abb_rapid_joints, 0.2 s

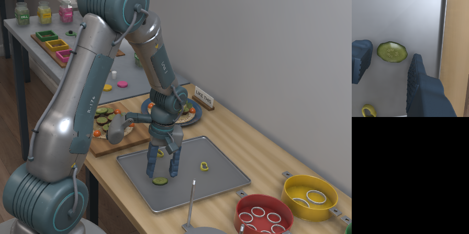R joints -5 23 125 7 36 -50, 435 55 45, -8 7 -99, -75 65 11, 50. Torso joints 167. Base. Camera -392 -594 868, 70 50 -52, 62 -78 9
MoveAbsJ [-5.2,23.0,125.5,7.2,36.1,-49.5], vmax, fine, tool0;
g_MoveTo 49.7;
Set_torso [166.8];
Set_base [0.0,0.0,0.0];

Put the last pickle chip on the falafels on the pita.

MoveAbsJ [-5.0,23.9,125.6,7.7,35.2,-53.1], vmax, fine, tool0;
g_MoveTo 50.2;
Set_base [0.0,-0.1,0.0];
